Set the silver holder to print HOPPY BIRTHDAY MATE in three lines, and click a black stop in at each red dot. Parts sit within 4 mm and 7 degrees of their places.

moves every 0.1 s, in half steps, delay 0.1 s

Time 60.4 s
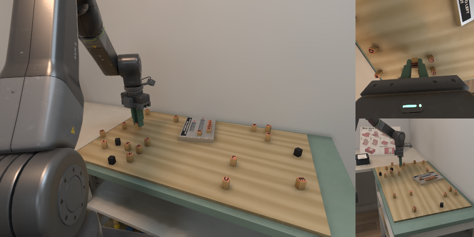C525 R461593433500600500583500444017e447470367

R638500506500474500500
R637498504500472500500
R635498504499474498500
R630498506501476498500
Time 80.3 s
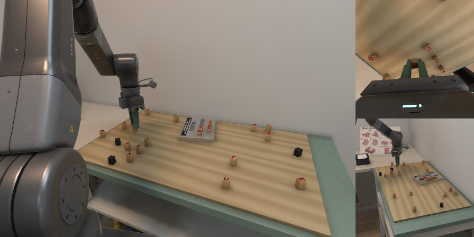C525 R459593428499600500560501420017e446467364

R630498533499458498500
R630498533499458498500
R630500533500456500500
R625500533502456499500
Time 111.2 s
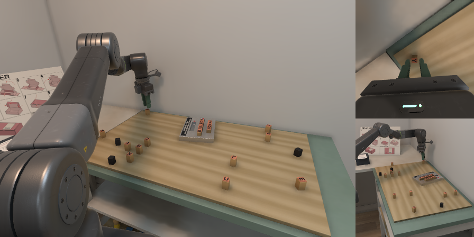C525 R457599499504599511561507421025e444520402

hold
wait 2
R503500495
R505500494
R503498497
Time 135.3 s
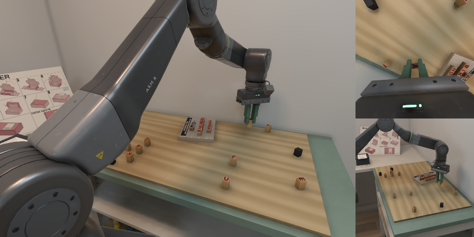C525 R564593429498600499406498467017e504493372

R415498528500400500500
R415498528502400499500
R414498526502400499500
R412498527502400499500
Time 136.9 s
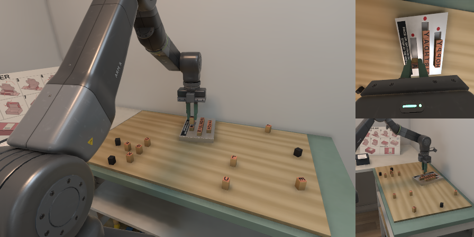C525 R512596447500600500598500479017e475485380

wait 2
R500506500
R501516502502498499500
R500522500
R499522498
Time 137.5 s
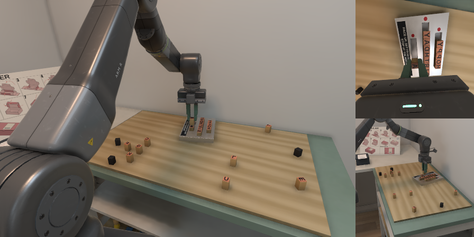C525 R512597448500600500598500480017e475486380

R499522498
R499522496
R498518494
R496512495
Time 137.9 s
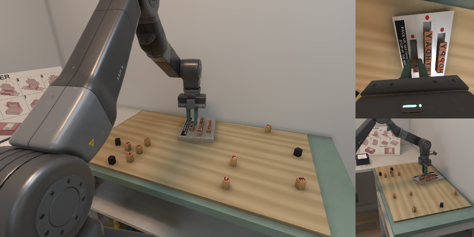C525 R512603447500600500598500480017e476488382

hold
hold
hold
R499498498501500502510
R499498498501500502508
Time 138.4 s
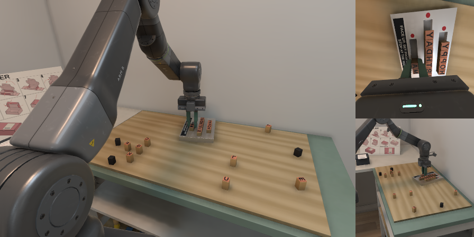C525 R512604447501600500598500480017e476489382

hold
hold
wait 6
R499500498
hold
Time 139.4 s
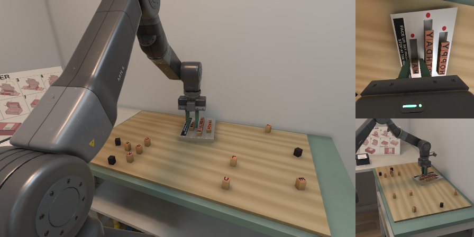C525 R512604447500600501598500480025e476489382

hold
hold
R499490498
R501480498500498500500
R510470497498488501500
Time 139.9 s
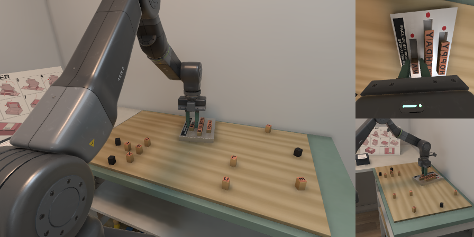C525 R512604447500600500598500480025e476489382

R525464494496472499500
R559468488490442501500
R595476483485416500500
R623490479485402498500
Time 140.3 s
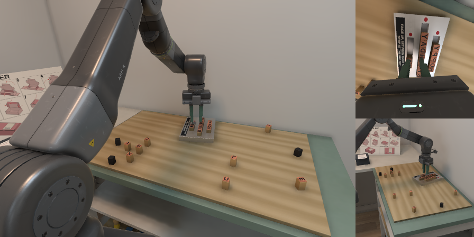C525 R519597446500600497600500504025e479488381

R635496477486396496500
R640498478485396492500
R640498480486396490500
R639498482490394486500
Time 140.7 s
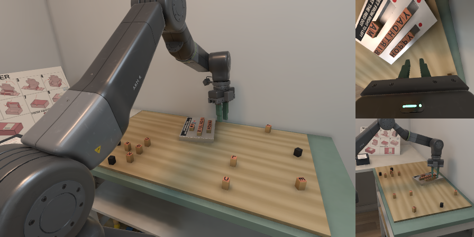C525 R547596442508599488571503570025e492497382

R635498484493394483500
R620498488497396482500
R600502492499396482500
R573506499503396482500
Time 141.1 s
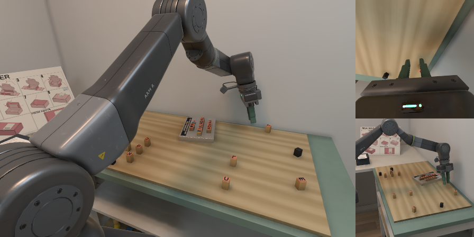C525 R576596438526597495501505600025e503502380

R549510502505402484500
R526506504504428486500
R511502503503456491500
R501500502503478495500
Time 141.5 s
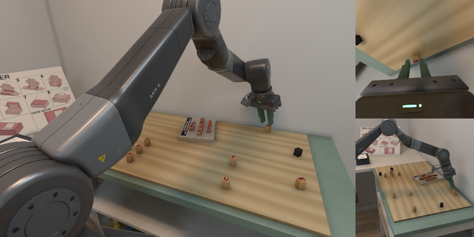C525 R588598438532593517439506579025e508500374

hold
R498498499500500500500
hold
hold
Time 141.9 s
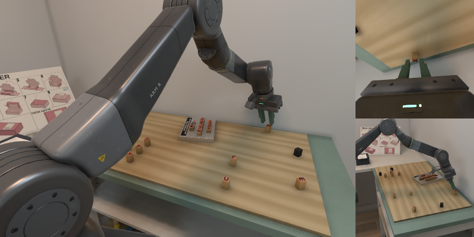C525 R589599439532592521432507573025e509499374

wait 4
R496496499
hold
hold
hold
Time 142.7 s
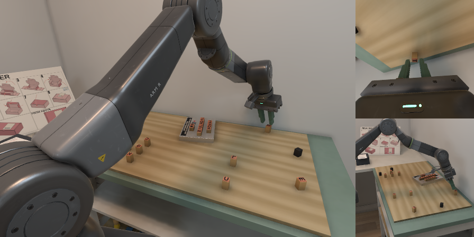C525 R589598439532592521432507573025e508499374

R500506500
R502516501
R505524503
R507524504
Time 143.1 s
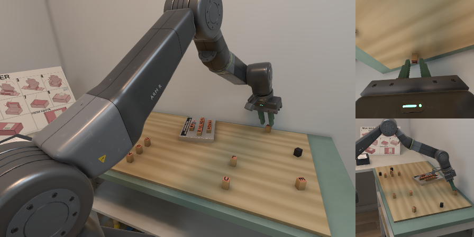C525 R589601439532592521432507573025e509501374

R507520504
R503512503
R500506500
hold
